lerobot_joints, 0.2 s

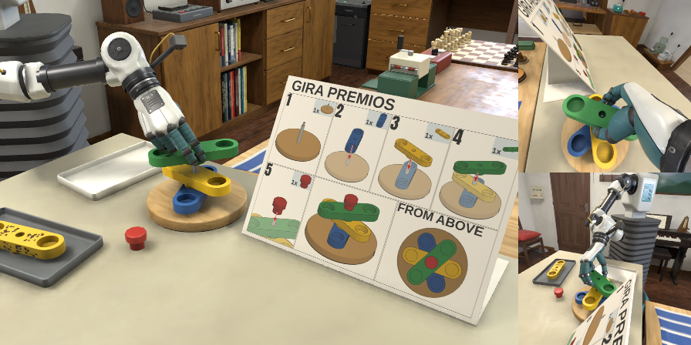R joints 7 41 92 7 -68 92, 493 -546 123, 43 10 -90, 23 -97 0, 44, tips 15 16 124, 24 75 126, 7 75 126, -10 43 56, -22 41 51. Torso joints 378. Base. Camera 531 -1498 544, 8 89 -44, 100 -10 0
{"j1.pos": 7.2, "j2.pos": 40.9, "j3.pos": 91.6, "j4.pos": 7.1, "j5.pos": -67.7, "j6.pos": 91.6, "grip.pos": 46, "thumb_x.pos": 14.7, "thumb_y.pos": 15.7, "thumb_z.pos": 124.4, "index_x.pos": 23.8, "index_y.pos": 75.1, "index_z.pos": 125.5, "middle_x.pos": 6.5, "middle_y.pos": 75.1, "middle_z.pos": 125.6, "ring_x.pos": -10.2, "ring_y.pos": 42.7, "ring_z.pos": 55.7, "little_x.pos": -21.8, "little_y.pos": 41.3, "little_z.pos": 50.7, "t1.pos": 377.6, "forward.pos": 0.0, "left.pos": 0.0, "turn_left.pos": 0.0}

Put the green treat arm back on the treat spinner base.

{"j1.pos": 7.1, "j2.pos": 40.7, "j3.pos": 91.4, "j4.pos": 6.9, "j5.pos": -67.5, "j6.pos": 91.6, "grip.pos": 31, "thumb_x.pos": 16.9, "thumb_y.pos": 39.1, "thumb_z.pos": 119.5, "index_x.pos": 22.6, "index_y.pos": 63.0, "index_z.pos": 123.4, "middle_x.pos": 5.7, "middle_y.pos": 62.8, "middle_z.pos": 122.2, "ring_x.pos": -10.5, "ring_y.pos": 42.2, "ring_z.pos": 56.0, "little_x.pos": -21.4, "little_y.pos": 41.3, "little_z.pos": 50.8, "t1.pos": 377.6, "forward.pos": 0.0, "left.pos": 0.0, "turn_left.pos": 0.0}
